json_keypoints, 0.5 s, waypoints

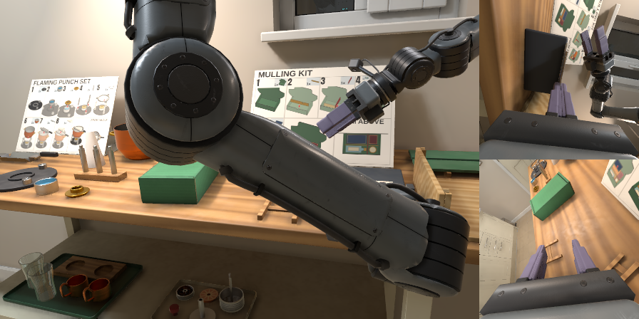R 228 -80 153, 38 71 -59, 64 -66 -39, 50. L 17 -73 76, 78 -62 -1, 1 -1 100, 0. Base. Camera -439 361 336, 90 -31 -30, -34 -94 -6
{"right": {"points": [183.1, -165.4, 224.2, 205.9, -56.7, 166.8, 250.4, -103.0, 139.4]}, "left": {"points": [-76.6, 1.8, 77.1, 17.3, -73.1, 85.9, 17.1, -73.0, 65.9]}, "base": [0.0, 0.0, 0.000]}

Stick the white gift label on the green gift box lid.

{"right": {"points": [183.2, -165.5, 224.0, 206.0, -56.8, 166.8, 250.4, -103.1, 139.2]}, "left": {"points": [-76.4, 1.8, 83.2, 17.7, -73.0, 89.1, 16.7, -73.1, 69.1]}, "base": [0.0, 0.1, 0.000]}
